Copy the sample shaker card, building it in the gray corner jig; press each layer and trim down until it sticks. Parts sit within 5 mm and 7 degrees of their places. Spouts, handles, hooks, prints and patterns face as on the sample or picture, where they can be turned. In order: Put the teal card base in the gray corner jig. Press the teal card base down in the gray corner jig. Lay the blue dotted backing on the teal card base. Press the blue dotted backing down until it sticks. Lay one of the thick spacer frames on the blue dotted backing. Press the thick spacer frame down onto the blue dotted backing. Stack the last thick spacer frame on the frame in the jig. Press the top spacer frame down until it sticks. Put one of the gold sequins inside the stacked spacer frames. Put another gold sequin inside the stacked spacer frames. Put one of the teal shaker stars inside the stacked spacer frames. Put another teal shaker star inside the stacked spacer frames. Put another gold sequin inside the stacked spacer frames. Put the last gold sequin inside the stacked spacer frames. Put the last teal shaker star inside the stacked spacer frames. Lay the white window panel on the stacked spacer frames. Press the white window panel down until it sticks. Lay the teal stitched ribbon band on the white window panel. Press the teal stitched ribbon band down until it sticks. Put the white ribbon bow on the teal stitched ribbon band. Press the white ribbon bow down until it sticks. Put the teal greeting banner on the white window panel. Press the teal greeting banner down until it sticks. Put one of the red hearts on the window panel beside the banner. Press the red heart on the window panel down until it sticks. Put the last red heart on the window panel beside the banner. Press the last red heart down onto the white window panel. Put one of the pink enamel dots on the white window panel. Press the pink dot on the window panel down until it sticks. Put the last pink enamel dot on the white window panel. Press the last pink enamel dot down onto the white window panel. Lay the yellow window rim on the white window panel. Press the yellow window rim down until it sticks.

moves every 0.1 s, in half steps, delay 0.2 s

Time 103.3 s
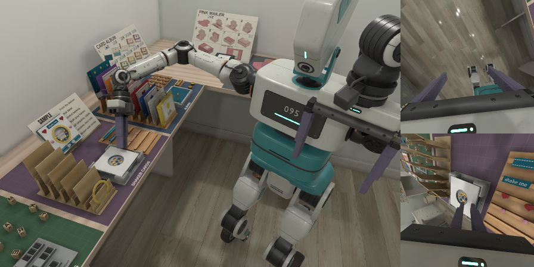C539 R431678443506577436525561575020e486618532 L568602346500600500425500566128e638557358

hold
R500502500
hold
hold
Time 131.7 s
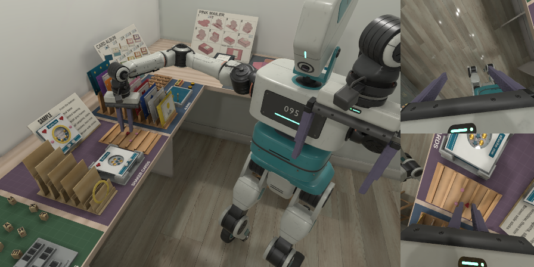C539 R429684479500600500400500501025e484620530 L568602346500600500425500566128e638557358

hold
hold
R500512500
R500522500500500500487
R500516500
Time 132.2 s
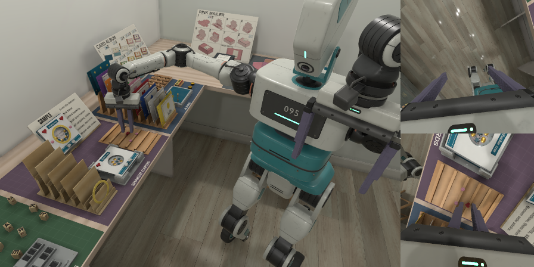C539 R429685480500600500400500501025e484620530 L568602346500600500425500566128e638557358

hold
hold
hold
R500500500
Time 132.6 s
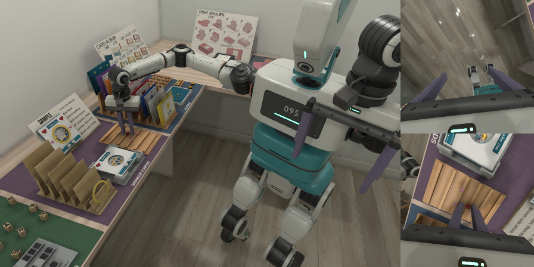C539 R429688480500600500400500501025e484620530 L568602346500600500425500566128e638557358

hold
hold
R500496500500500500496
R500482498500504500500
R497464490500510500500
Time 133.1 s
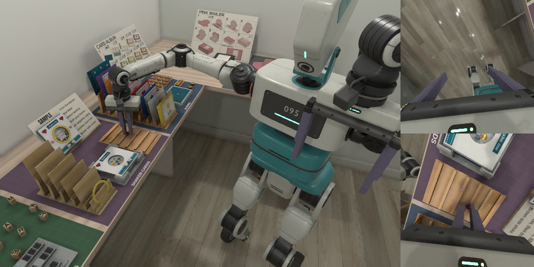C539 R429688480500600500400500501015e484620530 L568602346500600500425500566128e638557358

R491456465500516500500
R485460440500520500500
R481478422502520500500
R478494410500520500500
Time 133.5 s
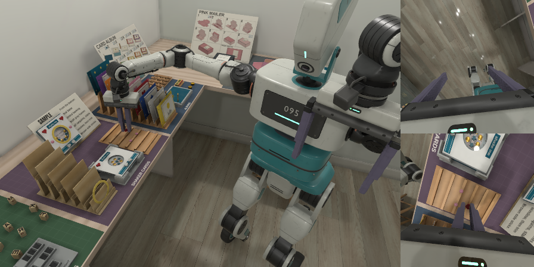C539 R428681476500600500400500508015e482621528 L568602346500600500425500566128e638557358

R476502406500520502500
R478504412500520502500e469512421
R484512434500516502500
R489518461500510502500
